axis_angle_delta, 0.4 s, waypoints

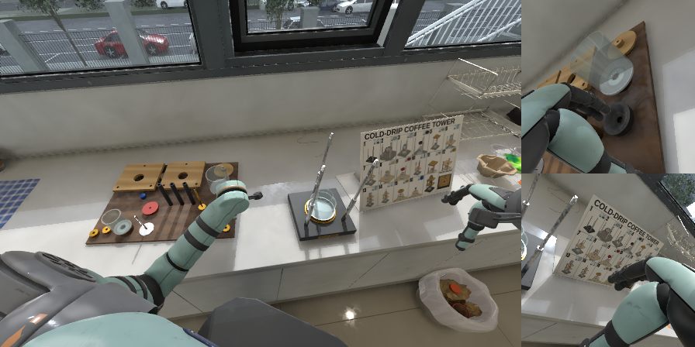R 398 -227 1117, 0 0 -100, 100 0 0, 81, tips 13 -10 103, 18 89 104, 3 90 105. L 399 286 870, 0 -1 -100, -54 -84 1, 72, tips 13 3 105, 18 -82 106, 3 -82 106. Base. Head 22 45. Camera 93 30 1455, 62 27 -74, 38 -93 -2

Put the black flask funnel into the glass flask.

right position: 0.0 0.0 0.0; rotation: -0.91 0.41 0.11 0.1
left position: 2.9 6.4 -1.3; rotation: 0.02 0.01 1.00 21.9; gripper: 7.2; middle: 0.0 0.0 0.0
base: 0.0 0.0 0.0
